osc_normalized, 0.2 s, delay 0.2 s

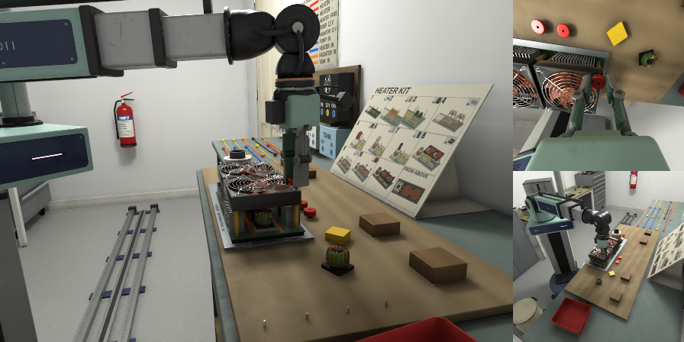R 545 356 127, 0 0 -100, 85 -53 0, 24. Base. Camera 829 -141 276, -58 78 -24, 81 59 -3

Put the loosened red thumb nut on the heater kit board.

[0.000, 0.000, 0.000, 0.004, 0.011, 0.713, 0.63, 0.000, 0.000, 0.000]
